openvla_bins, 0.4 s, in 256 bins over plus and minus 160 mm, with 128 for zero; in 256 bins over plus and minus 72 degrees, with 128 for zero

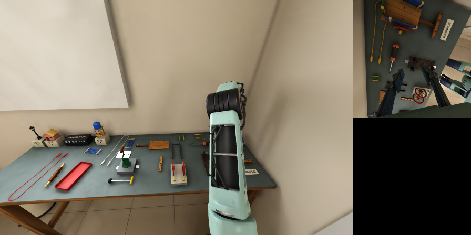R 275 94 752, -14 89 43, 54 43 -73, 55. Base. Camera 666, 0 -86 -51

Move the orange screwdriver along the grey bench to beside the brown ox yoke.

125 146 202 126 163 157 102 128 128 128
